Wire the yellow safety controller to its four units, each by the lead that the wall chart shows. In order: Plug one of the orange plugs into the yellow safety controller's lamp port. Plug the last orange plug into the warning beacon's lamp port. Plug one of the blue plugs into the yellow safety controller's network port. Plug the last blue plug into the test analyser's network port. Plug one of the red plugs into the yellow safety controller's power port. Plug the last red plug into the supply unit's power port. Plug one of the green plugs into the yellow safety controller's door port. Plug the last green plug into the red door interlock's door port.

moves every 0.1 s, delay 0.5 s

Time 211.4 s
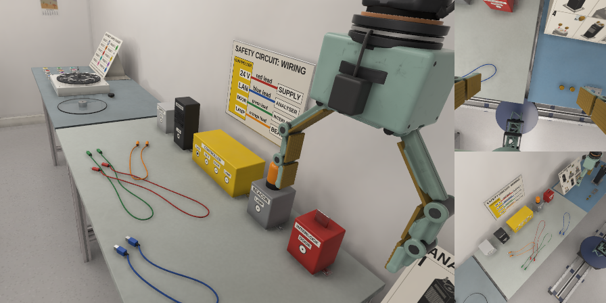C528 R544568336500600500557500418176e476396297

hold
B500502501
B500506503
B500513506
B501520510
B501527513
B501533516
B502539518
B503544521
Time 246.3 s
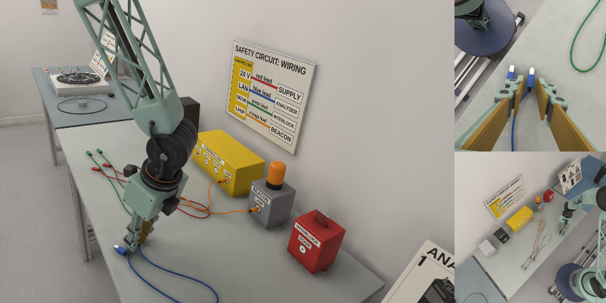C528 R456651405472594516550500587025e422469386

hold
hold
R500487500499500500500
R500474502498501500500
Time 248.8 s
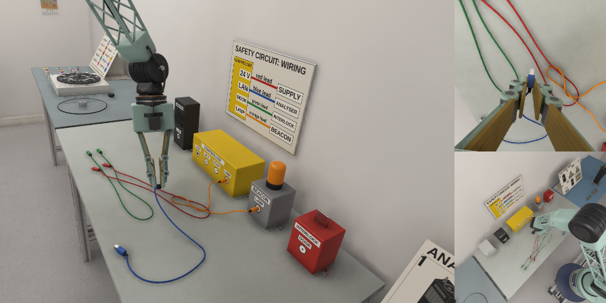C528 R460637457515596475596492526012e393461434

R501500525495509483500
R501500525494509483500
R501500523494508483500
R501501523495507482500
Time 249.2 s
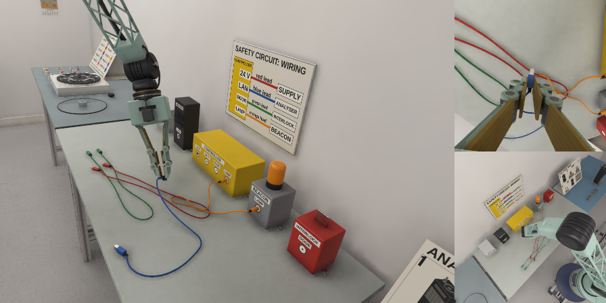C528 R461638470528590465596473509012e389465448

R501501522495506481500
R501501521495506481500
R501500521495505480500
R501500520495504480500
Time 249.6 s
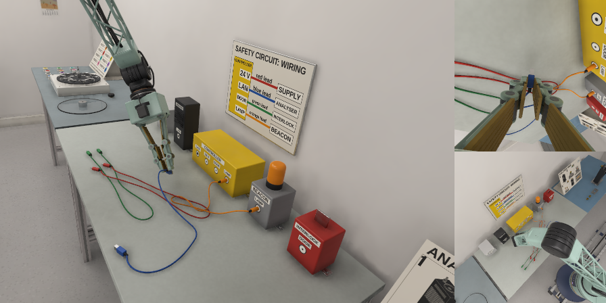C528 R462637481541578453588452498012e386473464

R500500521496503480500
R501501520497502480500
R501501521497501480500
R501501522498500480500
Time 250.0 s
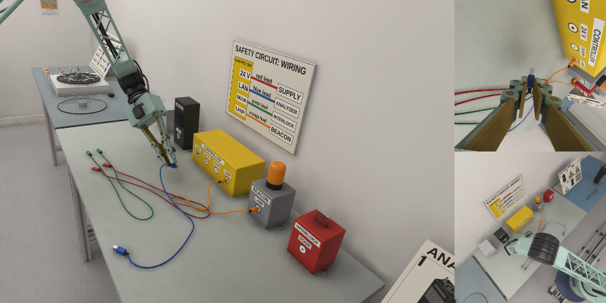C528 R463638490554562443572431494012e383485480

R501501521498500479500
R502503521499499479500
R505505522500498480500
R508510521501497482500
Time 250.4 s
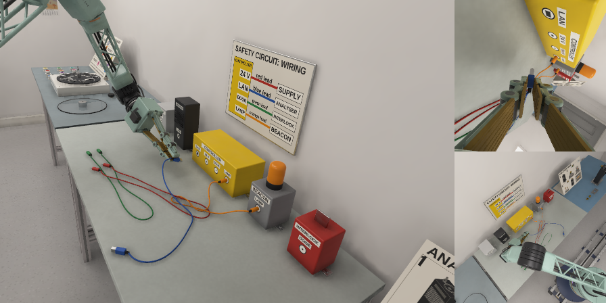C528 R464637499566542438550414494012e380499495

R511514518501496485500
R513517514500496491500
R512516509
R508511504
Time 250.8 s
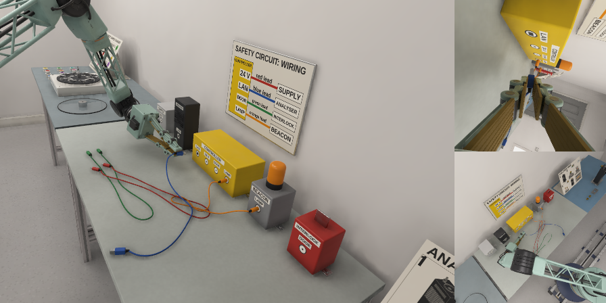C528 R465638509574521437524403495012e378515508

hold
hold
hold
hold
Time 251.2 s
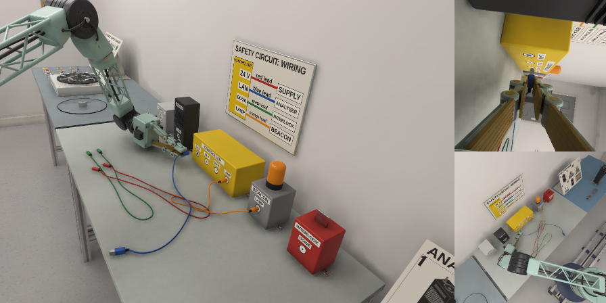C528 R470644517579508439506400495012e380532516

R501500500500501500500
R502500501
R504501503
R506501504
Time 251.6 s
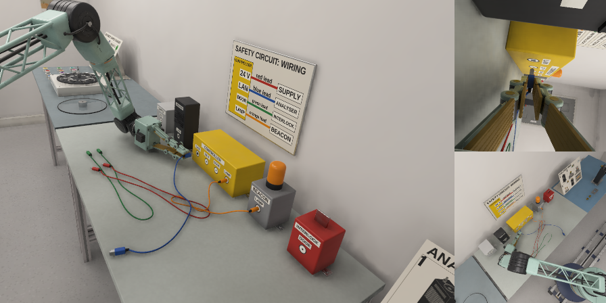C528 R471645517580508440506400495012e381535517

R508500505
R508500505
R507500505
R505500504
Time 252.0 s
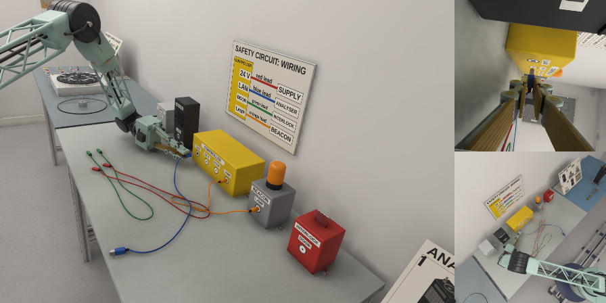C528 R472645518579508439507400495012e381535517

hold
hold
R502500501
R503500502
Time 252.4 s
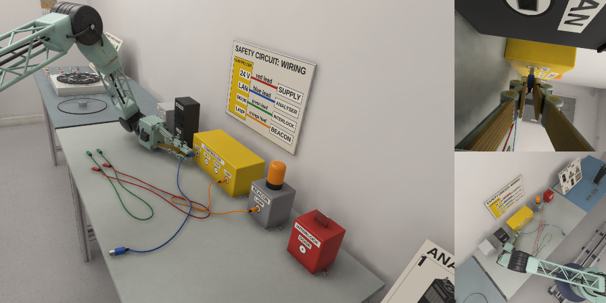C528 R475646520579508439507400495012e383537517

R505500503
R507500505
R508501505
R508500505
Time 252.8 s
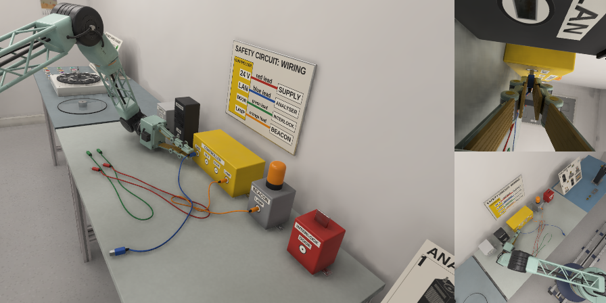C528 R476645520579508439506400495012e383537517

R509500506
hold
R507500504
hold
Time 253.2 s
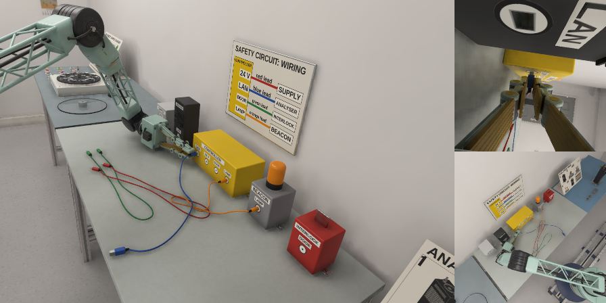C528 R476645521578508438507400495012e384538517

hold
R502500501
R500500499
R499500498
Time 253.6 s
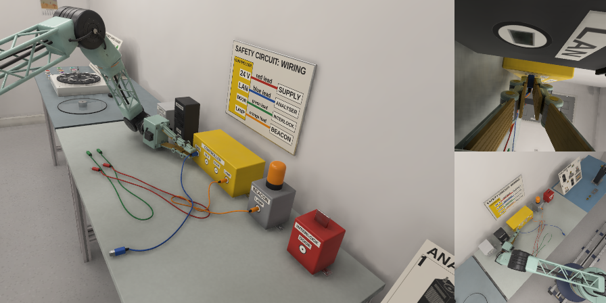C528 R478646522578508438506400495012e385540517

hold
hold
R500500499500501500514
R500500500
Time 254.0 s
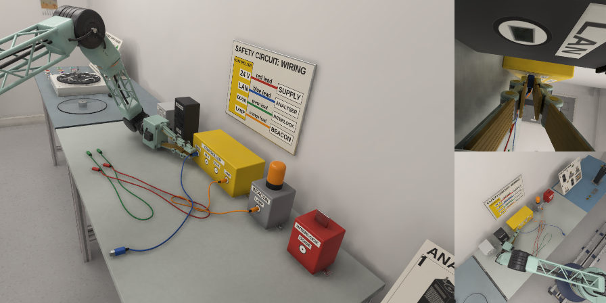C528 R478646522579508439506400495012e384539517

hold
hold
hold
hold
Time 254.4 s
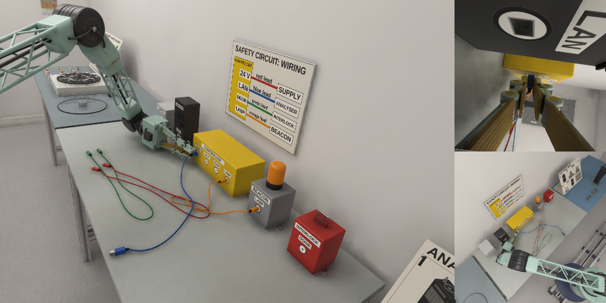C528 R478646521579508440506400495012e384538516

hold
R490499507
R479497513
R471490514503503500500
R469482508507506500500
R471474499511510500500
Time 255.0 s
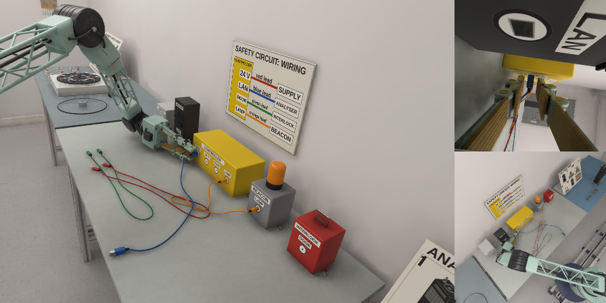C528 R478646522579508440506400495026e384538517

R476472490514512499500
R483477480514514499500
R487484473514515499500
R493492469513516498500
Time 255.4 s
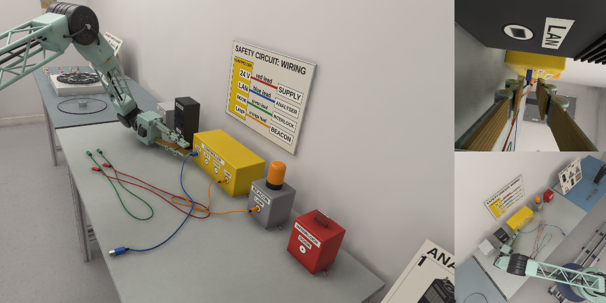C528 R469643526578510438506401492026e379537519

R497497467513516498500
R500502467512516497500
R500501468512516497500
R500502470512516497500
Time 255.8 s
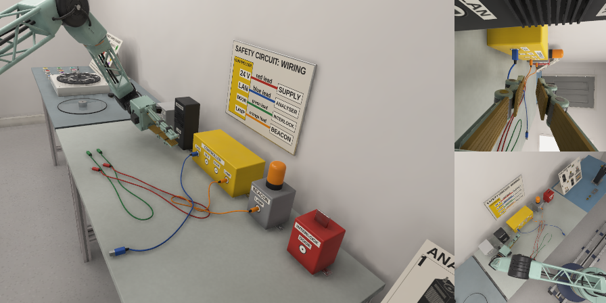C528 R459633521568521430501404472026e374524514

R500500470512516496500
R500501471512516496500
R499501472511516496500
R499500473511516496500
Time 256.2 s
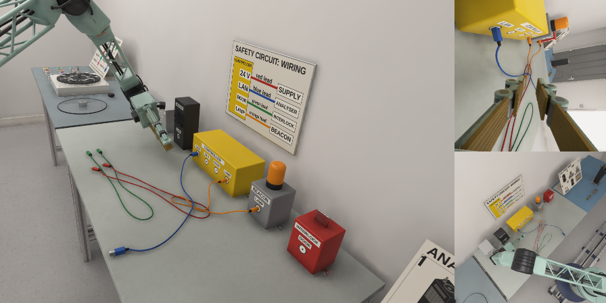C528 R457632508554532422488411456026e378514507

R499501474511516496500
R500501473510516495500
R500501474510516495500
R500501474509517495500
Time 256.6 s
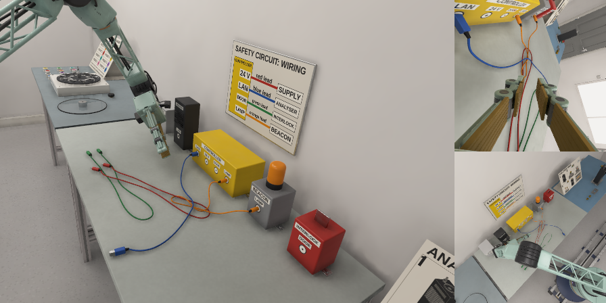C528 R456632495539542418471421446026e385507499

R500501475509517495500
R499502476509517495500
R499500476508516494500
R499500476508516494500
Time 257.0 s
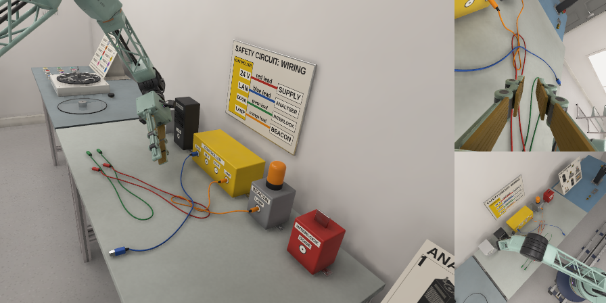C528 R455633484525552418452433443026e391500490

R499501477508517494500
R500501476507517494500
R500501477507517494500
R499501476506517494500
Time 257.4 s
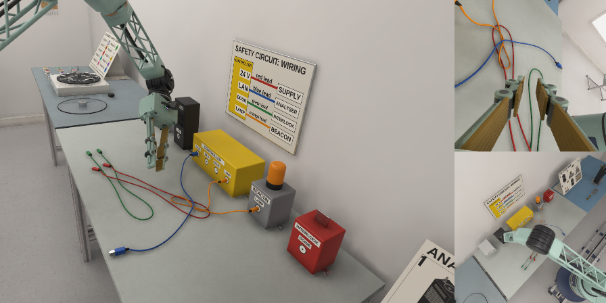C528 R454633473510560421433445450026e397494480

R499500476506516494500
R499501477506516494500
R500500477506517494500
R500500477506517494500
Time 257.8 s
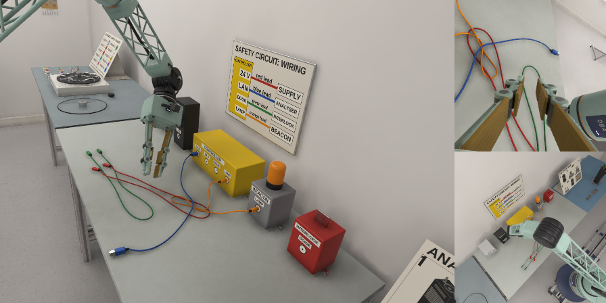C528 R454634463498568427417458463026e402488470

R499501476505517494500
R500501477505517494500
R500501477505517494500
R500500476504518494500
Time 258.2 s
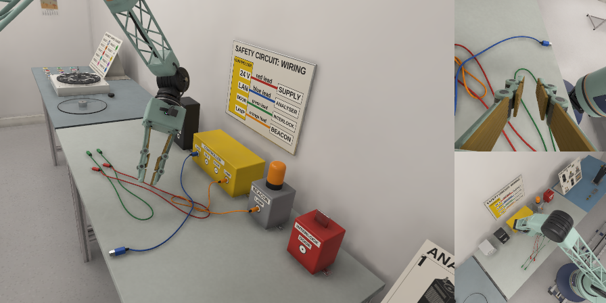C528 R453634454490573433408468479026e405482459

R499500476504518494500
R499501476504517494500
R499500475503517494500
R500500475503517494500
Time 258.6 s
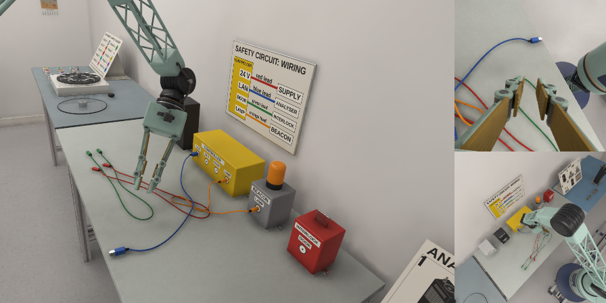C528 R452635444481580442402478501026e408477447

R500501475503517495500
R499500475503518495500
R500501474503518494500
R500501473502517494500
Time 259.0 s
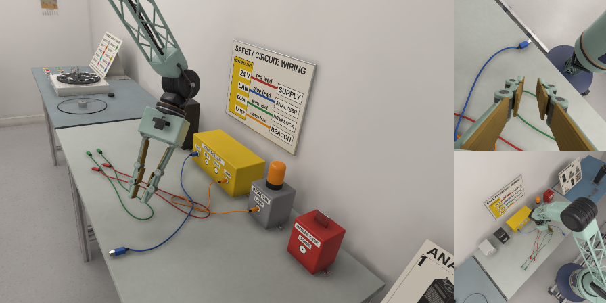C528 R452635433475585453404487526026e410472435

R499501472502517495500
R499501472502518495500
R500502471502518495500
R500505472502517495500
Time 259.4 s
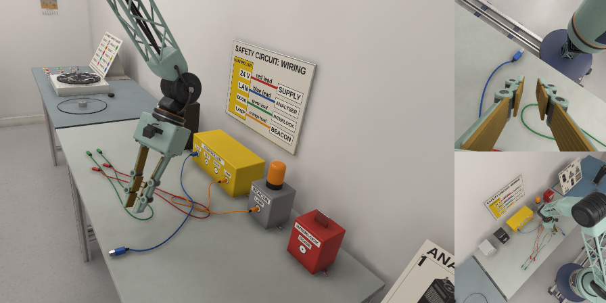C528 R451636421471589465416494553026e410467422

R500509473501515495500
R499512481500511497500
R499513490500506498500
R500509497
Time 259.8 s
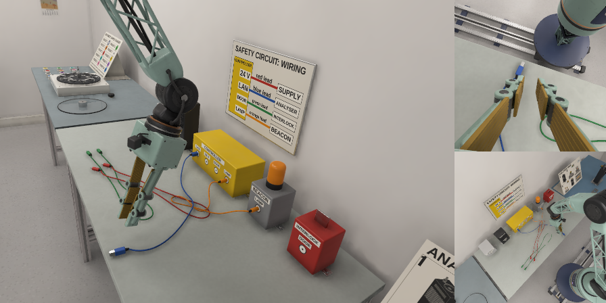C528 R450636411470592475430497571026e409463410

hold
hold
hold
R500507500
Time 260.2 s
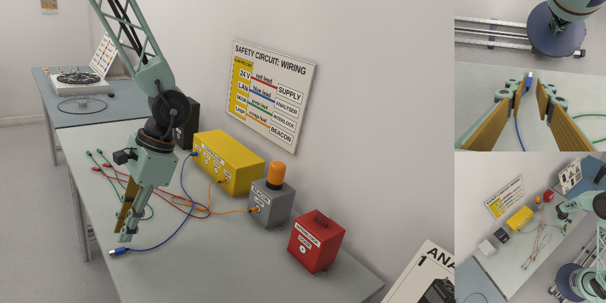C528 R450641399471595484449499586026e410462399

R500514501
R500515501
R500510500
R500509500
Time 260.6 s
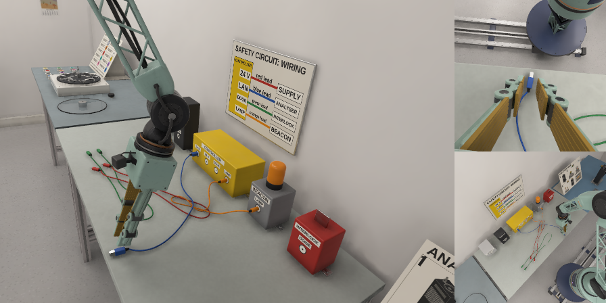C528 R450642399472595484449500586026e411462399

R500509500
R500509500
R501508500
hold
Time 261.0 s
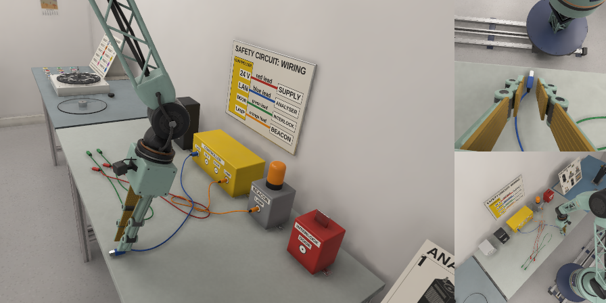C528 R450647399472594484449500586026e415465400

R500501500
R499500500500500500474
hold
hold
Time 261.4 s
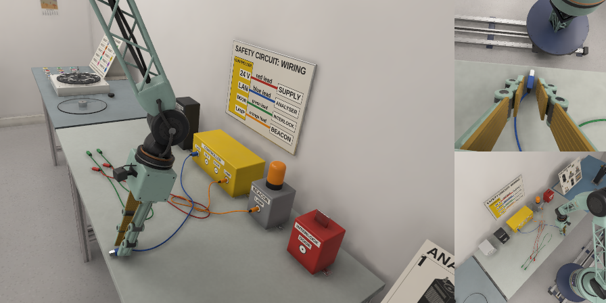C528 R450651399472595484449500586026e417467401

hold
hold
hold
hold
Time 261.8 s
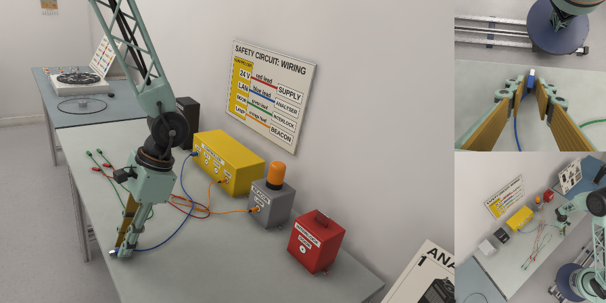C528 R450652399472595484449500586026e418468401

hold
R501488500500499500500
R500475501500497500500
R499468505499492502500
R499471511498486504500
R498480521497482506500
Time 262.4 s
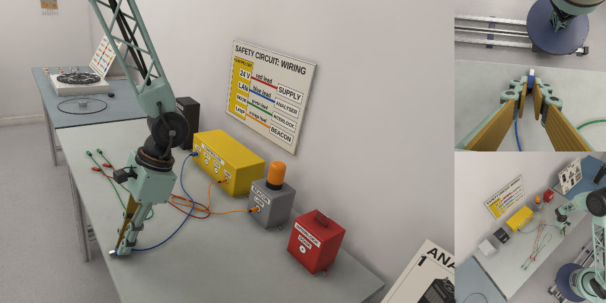C528 R450652399472595484449500586012e418468401

R496489528497481506500
R497497532498482506500
R496500531498482507500
R497501530499482506500
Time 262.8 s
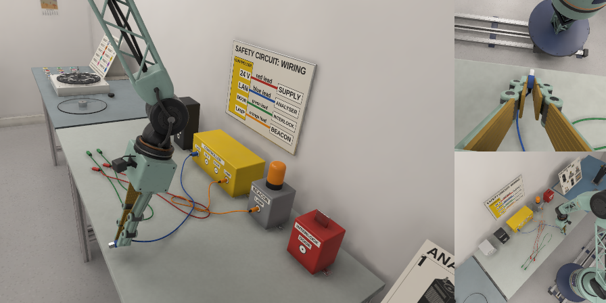C528 R450645400473595483446500584012e412463401

R496501529498482506500
R497501528498483506500
R497501528498483506500
R497500527498483506500
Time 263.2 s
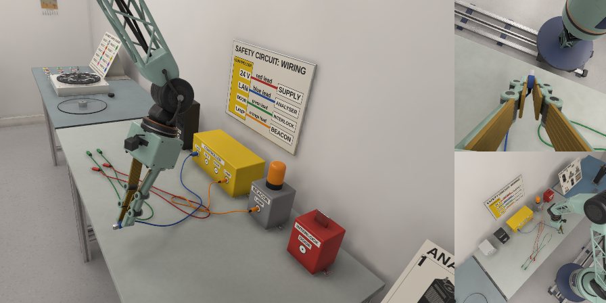C528 R449637411472592471424497565012e409463411

R497501527498483506500
R497501527497482506500
R497500526497482506500
R497501526497483506500
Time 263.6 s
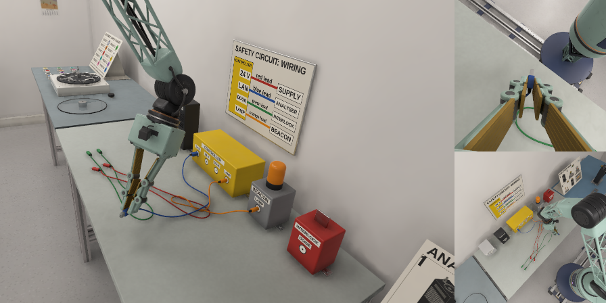C528 R448637422473589462411492545012e409467425

R498500526497483506500
R497501526496483506500
R497501525495483506500
R497501525495483506500
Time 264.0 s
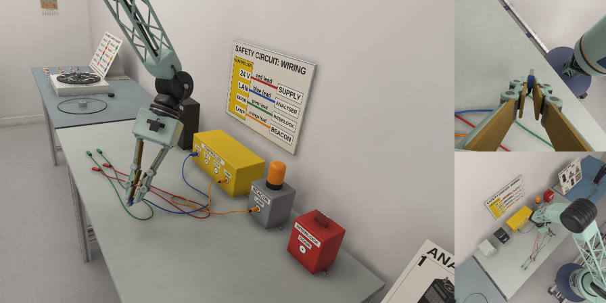C528 R447637435476584451403483518012e408472437

R498500526495483506500
R497500526495483506500
R498500525495483506500
R497501525494483506500
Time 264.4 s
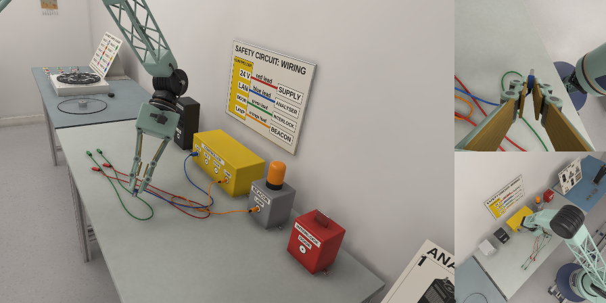C528 R447637445482580443403475496012e405477450

R497501526494483506500
R497501526493484506500
R498501525493484506500
R498500526493484505500
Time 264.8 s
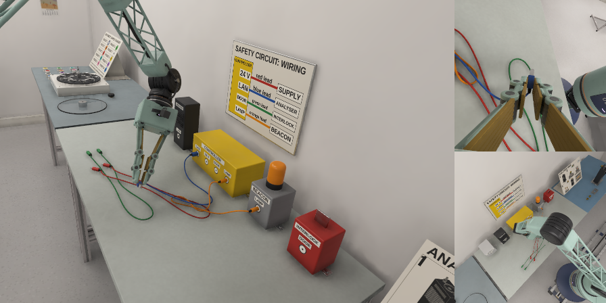C528 R446637458491574433411464472012e402482462

R497500526492483505500
R497500527492483505500
R498501527491484505500
R498501528491484505500
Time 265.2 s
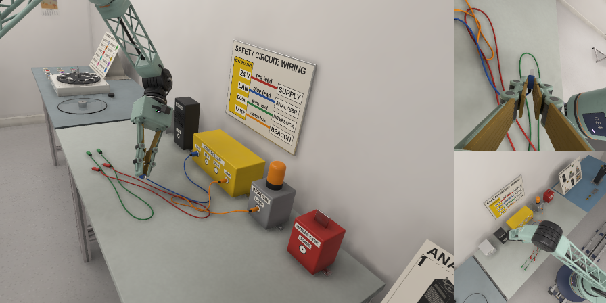C528 R445637469502567426425452455012e397488474

R497501528491484505500
R497500528491484505500
R497500528490484504500
R497501530489484504500
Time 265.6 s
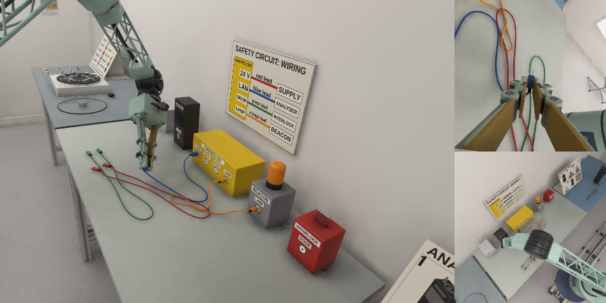C528 R445637480515560421442440444012e391495485

R497501530489484504500
R497500530489485504500
R497500531489485503500
R497501533488485502500
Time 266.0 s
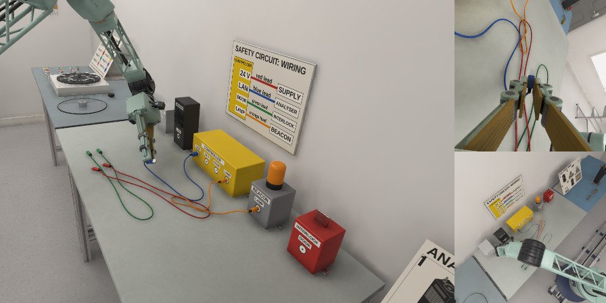C528 R444637491526552419459430441012e384502496

R497501534487484502500
R497500535487485502500
R497500536487485502500
R496501539487485501500
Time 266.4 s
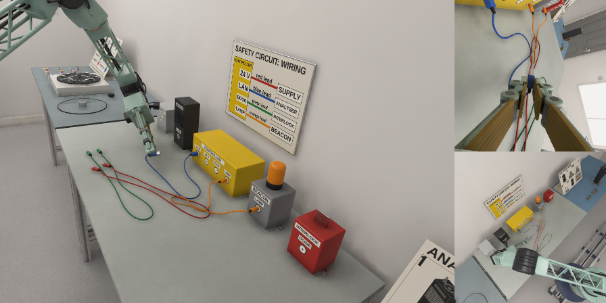C528 R444637504541543419478419446012e377511506

R496500540486485500500
R496501543486485500500
R498503544486486499500
R504509541487488498500
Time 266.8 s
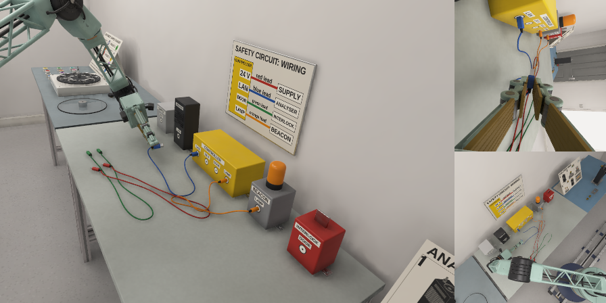C528 R443637520557530423496408460012e369520515

R511516533489489498500
R513519522
R512517513
R508510506500497500500
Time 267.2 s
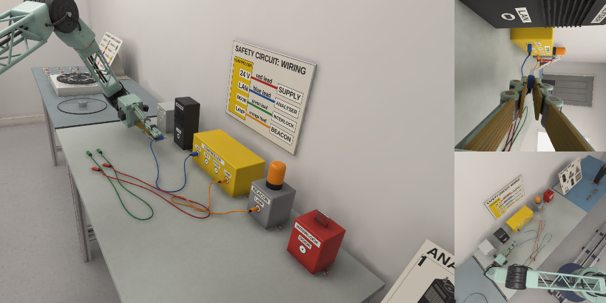C528 R442638538570519431505402479012e361532523

hold
R501500499
hold
hold
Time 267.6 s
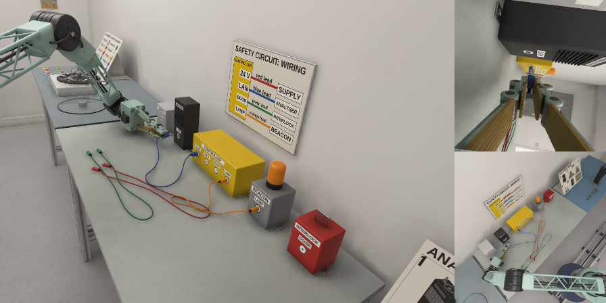C528 R445643552578508438506400495012e359548529

hold
R503500502
R506500504
R507500505
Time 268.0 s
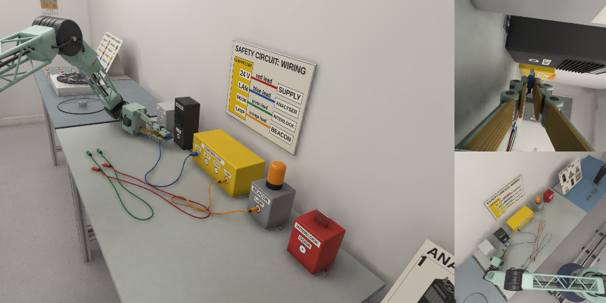C528 R447646554579508440506400495012e360550530

R507499505
R507500505
R507501504
R504501503
